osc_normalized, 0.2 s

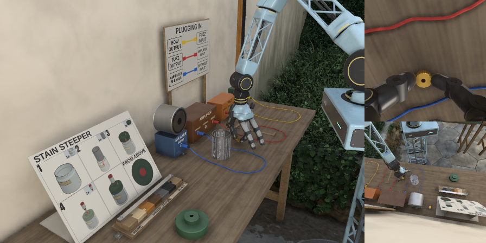R 489 -239 35, -1 1 -100, -76 65 1, 20, tips 0 -26 175, 30 115 165, 0 18 177, -30 115 165. Camera 452 1069 690, 21 -89 -40, -97 -22 -3

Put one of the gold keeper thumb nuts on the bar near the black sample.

[0.062, 0.051, 0.274, 0.000, 0.000, 0.000, 0.93, 0.000, 0.000, 0.000, 0.000, -0.028, 0.015, 0.000, 0.000, 0.000, 0.000, -0.029, 0.016]
